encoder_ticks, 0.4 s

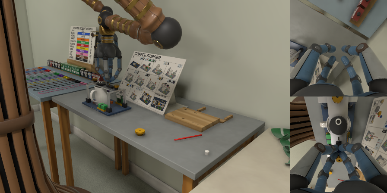R joints 42 51 -111 127 47 -100 136, 399 -28 166, 0 0 -100, 68 -73 0, 10, tips 0 -14 178, 14 0 177, 0 16 177, -15 0 177. L joints 49 97 -125 104 88 -55 -53, 637 311 208, 0 1 -100, 28 96 1, 32, tips 0 26 179, 25 0 179, 0 -26 179, -25 0 178. Torso joints 525. Base. Camera -281 -1001 452, 66 68 -31, 72 -69 1
2529,2625,790,3498,2585,913,3591,10,0,-14,178,14,0,177,0,16,177,-15,0,177,2603,3149,630,3233,3050,1420,1450,32,0,26,179,25,0,179,0,-26,179,-25,0,178,525,0,0,2048

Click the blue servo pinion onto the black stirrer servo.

2530,2624,788,3495,2583,918,3587,0,0,-2,171,-5,0,166,0,-3,166,4,0,166,2604,3149,630,3232,3050,1421,1449,32,0,26,179,26,0,179,0,-26,179,-26,0,179,525,0,0,2048
